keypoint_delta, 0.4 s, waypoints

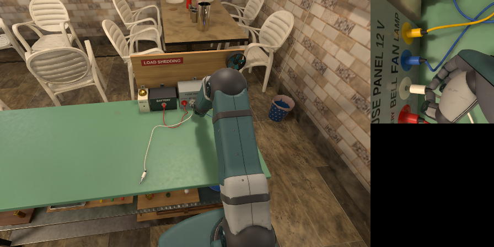R 42 726 760, -55 43 72, 62 78 1, 0, tips 17 36 107, 19 55 108, 6 43 74. Base. Head -15 49. Camera 769, 0 75 66, 100 0 0

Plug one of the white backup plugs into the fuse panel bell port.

R499500505t503518488i504480487m500500495 B500500500
